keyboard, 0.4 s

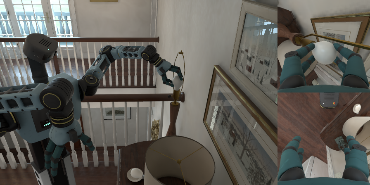R -203 498 458, 0 100 0, 68 0 73, 112, tips 19 -66 131, 19 66 131, -19 66 131, -19 -66 131. L 219 543 1056, 73 66 -19, 64 -75 -15, 44, tips 20 30 131, 19 -30 131, -19 -30 131, -19 33 132. Camera 1973, 1 51 86, 100 -1 0

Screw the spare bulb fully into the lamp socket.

L> x16
